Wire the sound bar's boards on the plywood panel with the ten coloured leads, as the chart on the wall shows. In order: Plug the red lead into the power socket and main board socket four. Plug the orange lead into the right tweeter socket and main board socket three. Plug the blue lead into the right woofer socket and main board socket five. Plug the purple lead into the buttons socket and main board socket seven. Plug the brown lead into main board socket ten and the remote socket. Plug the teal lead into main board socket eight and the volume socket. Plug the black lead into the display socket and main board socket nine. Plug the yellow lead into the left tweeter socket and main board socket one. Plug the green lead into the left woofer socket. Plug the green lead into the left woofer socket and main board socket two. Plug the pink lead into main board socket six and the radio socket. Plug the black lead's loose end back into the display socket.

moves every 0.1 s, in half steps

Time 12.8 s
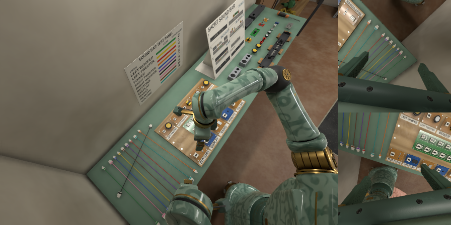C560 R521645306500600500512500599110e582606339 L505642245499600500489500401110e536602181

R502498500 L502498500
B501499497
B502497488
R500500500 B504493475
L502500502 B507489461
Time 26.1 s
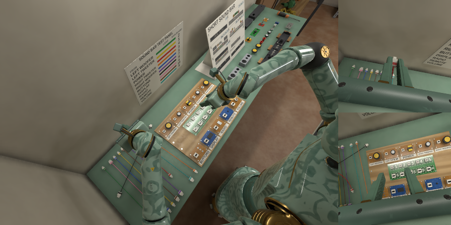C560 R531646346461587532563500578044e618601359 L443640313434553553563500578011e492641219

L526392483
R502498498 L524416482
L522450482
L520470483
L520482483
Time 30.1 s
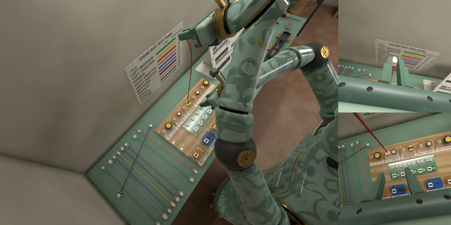C560 R530646346461587531563500578044e617601359 L506573358434553553563501578011e534593276

hold
hold
hold
hold
hold
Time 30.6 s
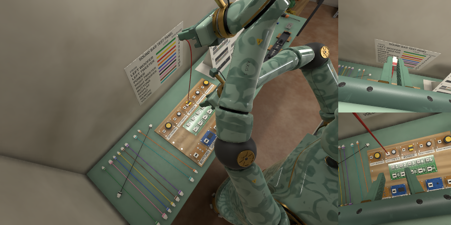C560 R530646346461587531563500578044e617601359 L506573358434553553563501578011e534593276

hold
hold
hold
R496506501
R487518504502500500500
R474536507504500503500
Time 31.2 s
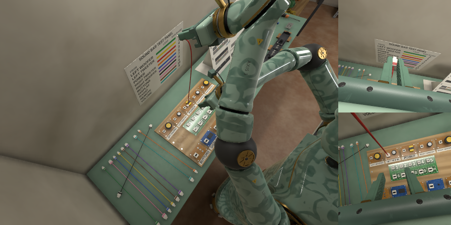C560 R529649346461586532563500578044e616603359 L506573358434553553563501578011e534593276

R463550511503500505500
R458556514503500505500
R461554513503500505500
R472540509503500505500
R483526505
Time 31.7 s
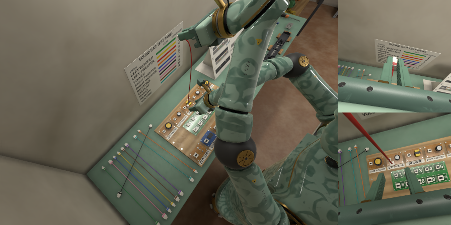C560 R519661349458584534563500578044e609611359 L505573358434553553563501578011e534593276

R491510502
hold
hold
hold
R496506501
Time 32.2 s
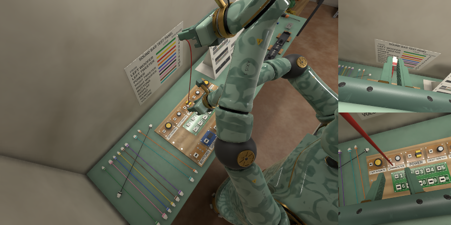C560 R518662350457584534563500578044e608613359 L506573358434553553563501578011e534593276

R491514506
R484520511
R479522514
R484516511
R491508506
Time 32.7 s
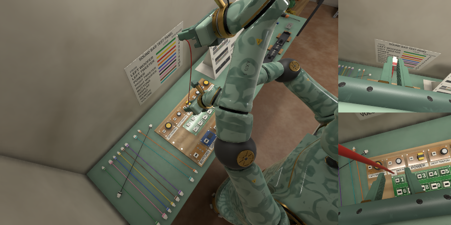C560 R514667353458584534563500578044e605617359 L505573358434553553563501578011e534593276

hold
hold
R500498498502500500460
R500498500502500500460
R500498500500500500474
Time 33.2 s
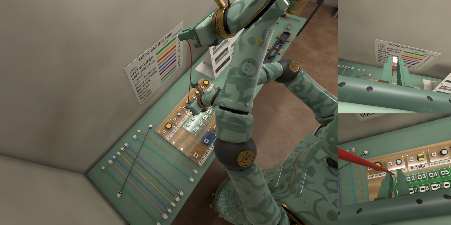C560 R514668353457584535563500578011e605617358 L506573358434553553563501578011e534593276

hold
hold
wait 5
R502498498 L496516507508496491500
R506500501 L491538517516492479500
R514502513 L482570529530488461500e451532492
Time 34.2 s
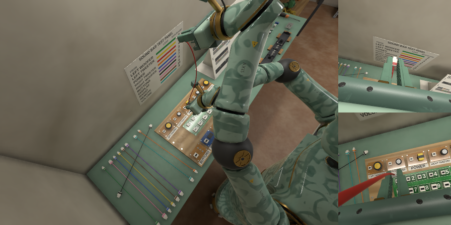C560 R514668353457584535563500578011e605617359 L505577360436554554560492579011e531595276

R525502527 L476594538541482449500
R542504545 L473612546546478440500
R554506557 L472616550549478436500
R561508563498500498500 L474620552552478435500
R563506565 L472620550554476433500
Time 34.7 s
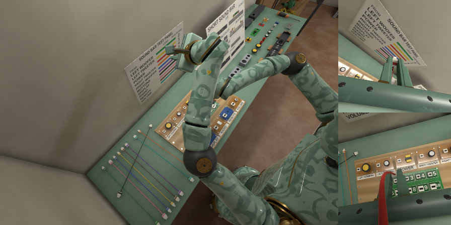C560 R525669365457584534563500578011e617618369 L497605372455558568525435572011e513612274

R561506565e566498539 L477620542550470434500
R561508563498502498500 L489618535543464435500
R561506561 L508616522535452438500
R561508563 L521618508527440434500
R561508565 L533616500519432432500e506538520
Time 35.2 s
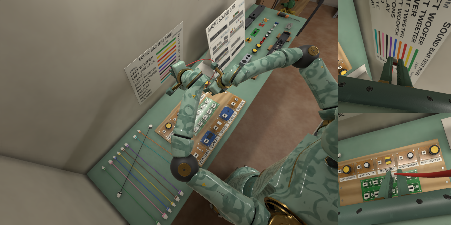C560 R541671382459585533563500578011e634620379 L496636380460554574458417538011e505632273

R561506563498500498500 L535616497515430432500
R559506561 L536612495515430434500
R558510558 L536614495515430432500
R549516550 L534612494515430434500
R537520538500502498500 L534604492514430440500
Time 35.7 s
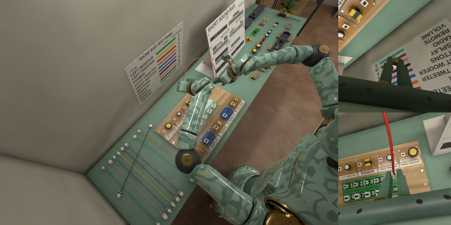C560 R556674398459585533563500578011e650625385 L505667379457571556410459483011e509643280

R520518520 L531590488512432447500e520530522
R509512508 L529576485508432457500
R502504500 L526564483505436464500
L523564484504440470500
L517564487504454478500
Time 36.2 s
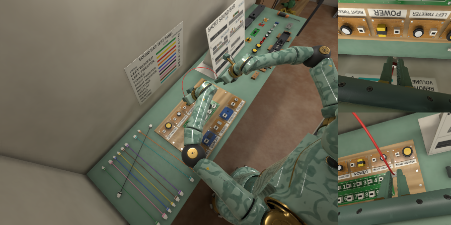C560 R559678401460586533564500577011e652627386 L512688376459583537427495431011e515650286

L512564490503470486500
L505556495
L502544498500496498500
L502528498
L502514498
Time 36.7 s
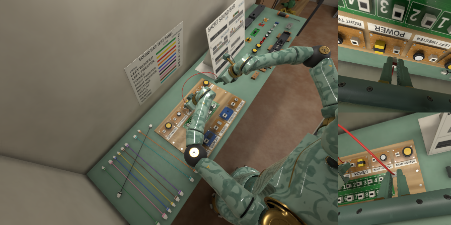C560 R559678401460586533564500577011e652627386 L513701375460586532438500422011e517657287

L500506498
hold
hold
hold
L500502498
L500506498
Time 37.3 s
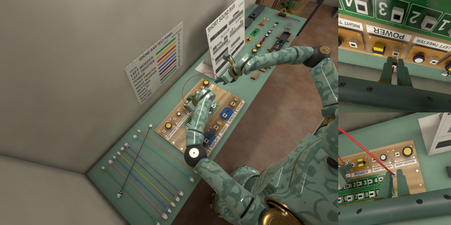C560 R559677400460586533564500577011e652627386 L513703375460586532437500422011e517658287

L500512498502500500500
L500514498
L500516498
L500518500
L498522500
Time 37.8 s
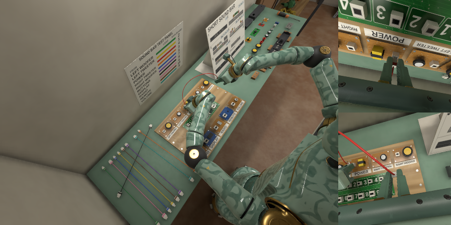C560 R559677400460586533564500577011e652627386 L513705375459585534438501422011e517660287

L498526502
hold
L498512502
L500506500
L500500500
